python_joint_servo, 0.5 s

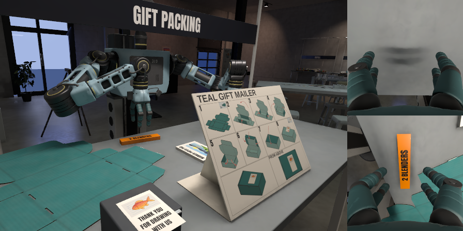R joints 48 48 -48 140 77 -115 91, 312 -157 91, 0 0 -100, 98 -20 0, 68, tips 19 -42 131, 19 42 131, -19 42 131, -19 -42 131. L joints 52 43 -40 103 66 -116 133, 476 238 94, 0 0 -100, 1 -100 0, 112, tips 19 66 131, 19 -66 131, -19 -66 131, -19 66 131. Torso joints 600. Base. Camera 1059 -600 349, -74 62 -26, 63 78 3
right.servo_j([0.837, 0.835, -0.843, 2.450, 1.350, -2.010, 1.590])
right.gripper.move(0.068)
right.move_thumb(0.019, -0.042, 0.131)
right.move_index(0.019, 0.042, 0.131)
right.move_middle(-0.019, 0.042, 0.131)
right.move_ring(-0.019, -0.042, 0.131)
left.servo_j([0.907, 0.748, -0.693, 1.806, 1.158, -2.017, 2.327])
left.gripper.move(0.112)
left.move_thumb(0.019, 0.066, 0.131)
left.move_index(0.019, -0.066, 0.131)
left.move_middle(-0.019, -0.066, 0.131)
left.move_ring(-0.019, 0.066, 0.131)
torso.move(0.600)
base.move(0.000, 0.000, 0.000)

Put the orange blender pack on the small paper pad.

right.servo_j([0.842, 0.916, -1.029, 2.439, 1.232, -1.840, 1.561])
left.servo_j([0.906, 0.748, -0.693, 1.806, 1.157, -2.016, 2.327])
